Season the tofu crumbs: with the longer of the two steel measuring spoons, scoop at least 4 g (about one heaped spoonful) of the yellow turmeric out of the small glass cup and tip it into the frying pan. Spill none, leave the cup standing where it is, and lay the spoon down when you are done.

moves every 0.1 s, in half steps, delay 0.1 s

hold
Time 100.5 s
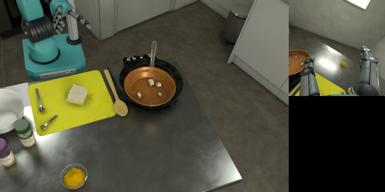C551 R449657452558527423434461436106t500436622i519562623m500562623r481562623

Ri500502499r500502499
Ri500509496r500509496
Ri500512494r500512494
Ri500520488r500520488
hold
Ri500512491r500512491
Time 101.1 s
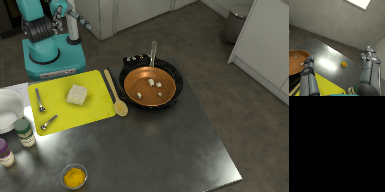C551 R449657452558527423434461436106t500436622i519577616m500562623r481577616

Ri500506495r500506495
hold
hold
R499506502499498504500t500504500m500496500
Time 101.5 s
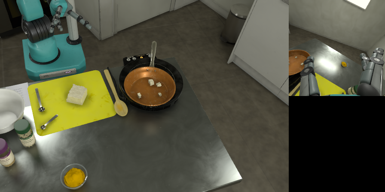C551 R449657452558527423434461436106t500436622i519585609m500562623r481585609

R497514501498496508500t500507500m500493500
R494528505497492518500t500510500m500490500
R490544505495486528500t500511500m500490500
R487558508492480537500t500510499m500489499
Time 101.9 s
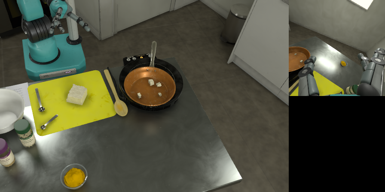C551 R448662453559531425441453434096t500444622i519586609m500554624r481586609

R484572510493476544500t500508499m500489498
R482576509492474546500t500506500m500489495
R481578509492472546500t500506499m500490491
R476578509492470546500t500506497m500490488
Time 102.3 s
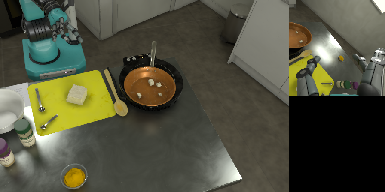C551 R444678455559545434472435430073t500452622i519586609m500540621r481586609

R474578509493470544500t500508495m500490490
R472580508493468544500t500509492m500490494
R470578507493466542500t500509489m500489497
R467576506494464540500t500510489m500490499
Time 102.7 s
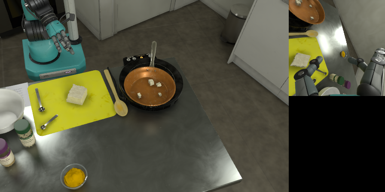C551 R439695457556561444511427432052t500461617i519586609m500528610r481586609

R465578506494462540500t500509492m500495499
R462578507494460540500t500507496m500495500
R460578506496460539500t500506499
R458576506497460537500t500506500
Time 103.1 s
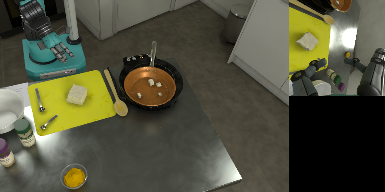C551 R431712459550575457550434445034t500472607i519586609m500520609r481586609

R454576506497458535500t500508501
R451576508498458533500t500505499i500499500m500495497r500499500
R451574508500456534500t500500501i500500499m500499500r500500499
R450572507501456532500t500502500i500501499m500501500r500501499
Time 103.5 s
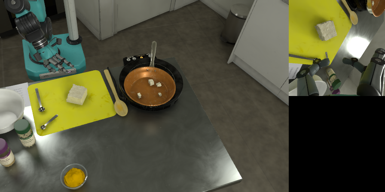C551 R422727460543585468577447463026t500478608i519586609m500518609r481586609

R448572507501454532500t500502499i500501500m500497499r500501500
R447572508503454530500t500507497i500498502m500490495r500498502
R444572510506454529500t500502500i500499501m500501501r500499501
R443568509508454528500
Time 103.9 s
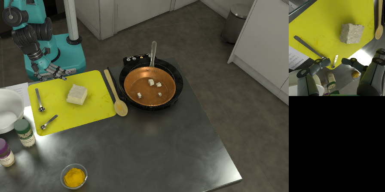C551 R409745463529594484595470496017t500481606i519585610m500512606r481585610

R441568509510452528500i500503497r500503497
R448562507509456526500
R454552506508462521500
R462540507507470517500i500502498r500502498
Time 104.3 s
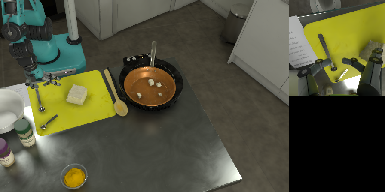C551 R397759465514599498595487528023t500480608i519584611m500518609r481584611

R475526505505482510500
R487514502505490506500i500502498r500502498
Ri500502498r500502498
hold
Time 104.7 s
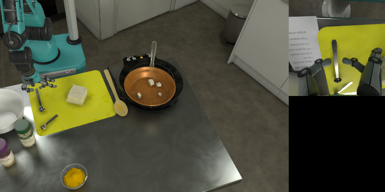C551 R391764466507600503592492539023t500480608i519583612m500518609r481583612

Ri500502498r500502498
Ri500502498r500502498
R499502502i500502498r500502498
R499506504i500502498r500502498
R499508504502500501500
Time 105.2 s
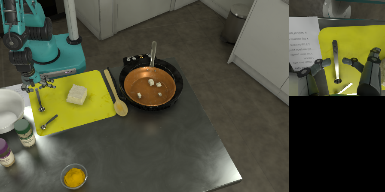C551 R391765466507600503592492539023t500480608i519581613m500518609r481581613

R497508503
R496510505501500503500i500504497r500504497
R496510505
R499508504502500501500
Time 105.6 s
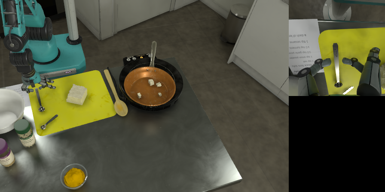C551 R391767467506600504592493539023t500480608i519582613m500518609r481582613

R496508505502500501500i500503497r500503497
R497510503i500503497r500503497
R499510502502500501500i500503497r500503497
R499510502i500502498r500502498
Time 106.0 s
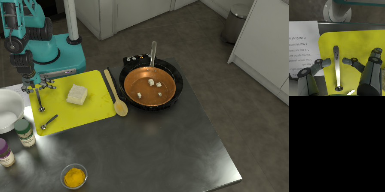C551 R390769468505600506592493539023t500480608i519583612m500518609r481583612

R500510500
R500510500
R500510500i500502498r500502498
R500512500i500504496r500504496
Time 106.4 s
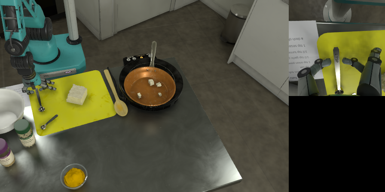C551 R390771468505600506592493539023t500480608i519582612m500518609r481582613

R500512500
R500500500
hold
hold
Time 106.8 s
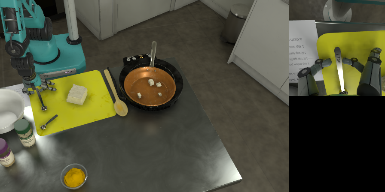C551 R390771468505600506592493539023t500481607i519582612m500518609r481582612

hold
hold
hold
Rm500499500
Rt500504500m500496500
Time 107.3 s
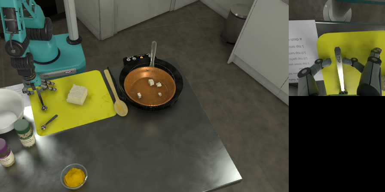C551 R390772468505600506592493539023t500480607i519582612m500518609r481582612

Rt500505500m500495500
Rm500495500
Rt500504500m500495500
Rm500495500
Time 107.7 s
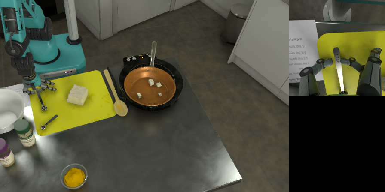C551 R390772468505600506592493539013t500485608i519582612m500513609r481582612

Rt500503500m500495500
Rt500503500m500495500
Rt500499500m500499500
Rt500501499i500503497m500496498r500503497
Ri500501499r500501499
Rt500503499i500500499m500495498r500500499
Ri500499500m500496498r500499500
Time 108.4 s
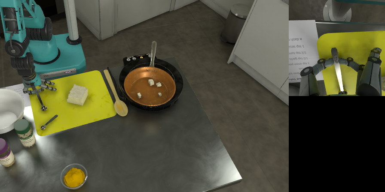C551 R390771468505600506592493539008t500486608i519581613m500509609r481581613

hold
Rt500502499i500501499
hold
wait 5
R500498500
